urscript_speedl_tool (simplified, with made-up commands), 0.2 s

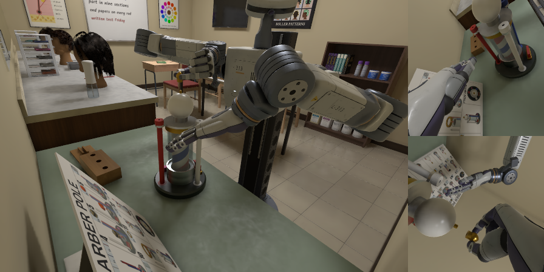R -60 106 600, -83 19 -52, 53 -2 -85, 5, tips 15 34 124, 16 63 125, 7 45 62, -10 42 56, -22 42 51. L 36 248 385, 0 100 0, 89 0 -46, 29, tips 56 -104 74, 27 -144 97, 4 -153 102, -18 -145 98, -40 -123 85. Base. Camera 470, 2 44 90, 100 -5 0

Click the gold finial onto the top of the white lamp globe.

right: speedl(in_tool([0.048, 0.014, 0.002, -0.02, -0.03, -0.04]), a=5)
right: rq_move(255)
right: set_thumb([0.000, 0.000, 0.000])
right: set_index([0.000, 0.000, 0.000])
right: set_middle([0.000, 0.000, 0.000])
right: set_ring([0.000, 0.000, 0.000])
right: set_little([0.000, 0.000, 0.000])
left: speedl(in_tool([0.000, 0.000, 0.000, 0.00, 0.00, 0.00]), a=5)
left: rq_move(176)
left: set_thumb([0.000, 0.000, 0.000])
left: set_index([0.000, 0.000, 0.000])
left: set_middle([0.000, 0.000, 0.000])
left: set_ring([0.000, 0.000, 0.000])
left: set_little([0.000, 0.000, 0.000])
set_base([0.000, 0.000, 0.00])
